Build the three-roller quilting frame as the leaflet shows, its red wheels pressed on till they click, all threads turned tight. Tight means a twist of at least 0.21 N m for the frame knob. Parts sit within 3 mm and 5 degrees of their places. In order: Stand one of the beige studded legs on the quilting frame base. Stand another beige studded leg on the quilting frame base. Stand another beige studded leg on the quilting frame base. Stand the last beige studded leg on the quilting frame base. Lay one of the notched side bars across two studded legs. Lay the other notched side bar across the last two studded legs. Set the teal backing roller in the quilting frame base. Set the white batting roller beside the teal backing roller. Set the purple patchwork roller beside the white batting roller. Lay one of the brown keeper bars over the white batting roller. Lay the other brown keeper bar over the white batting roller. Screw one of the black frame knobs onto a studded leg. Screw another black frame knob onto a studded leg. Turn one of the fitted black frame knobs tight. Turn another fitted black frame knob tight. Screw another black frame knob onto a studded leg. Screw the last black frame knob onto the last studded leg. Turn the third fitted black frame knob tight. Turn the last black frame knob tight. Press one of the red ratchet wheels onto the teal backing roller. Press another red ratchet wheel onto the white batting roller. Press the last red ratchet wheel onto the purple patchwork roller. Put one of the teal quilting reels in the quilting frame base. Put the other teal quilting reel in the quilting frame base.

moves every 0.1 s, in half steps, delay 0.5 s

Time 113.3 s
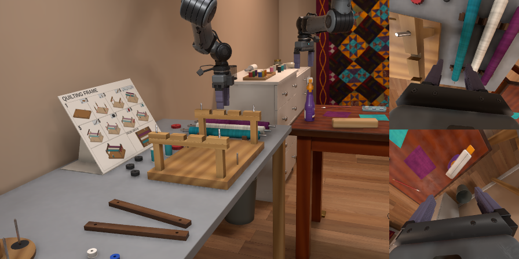C515 R639561745500600500418500443094e648505655 L523584627500600499543501590052e504489557

L499504502
hold
hold
L501516498
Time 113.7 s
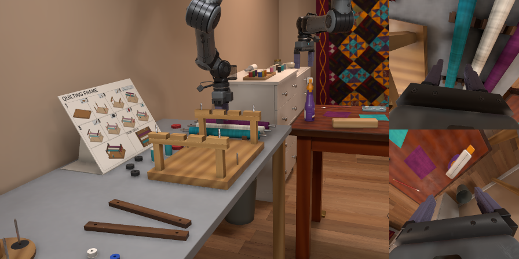C515 R639561745500600500418500443094e648505655 L523600634500600499543501590052e507493567

L500532500
L502538501
L500538500
L501532498
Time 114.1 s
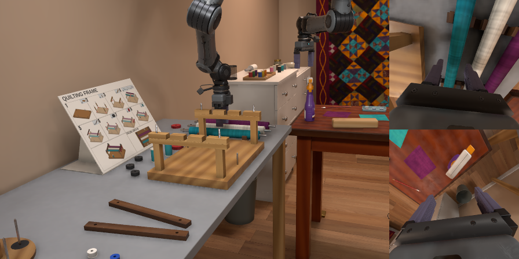C515 R639561745500600500418500443094e648505655 L523602634500600500543500590052e507494568

L500524500
L499512502
hold
hold
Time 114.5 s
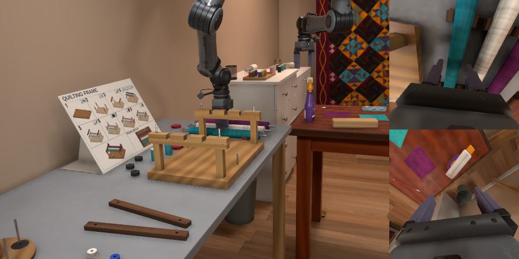C515 R639561745500600500418500443094e648505655 L523608634500600500543500590052e509495570

hold
L501500498500500500460
L500500500500500500460
L500500500500500500460
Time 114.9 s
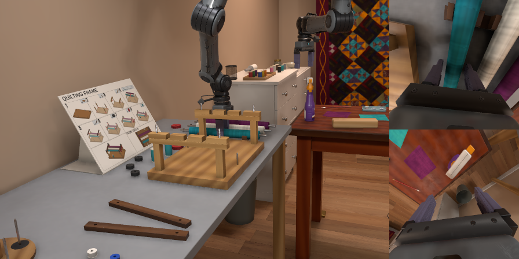C515 R639561745500600500418500443094e648505655 L523614634500600500543500590052e511496573

hold
hold
L500500500500500500462
hold
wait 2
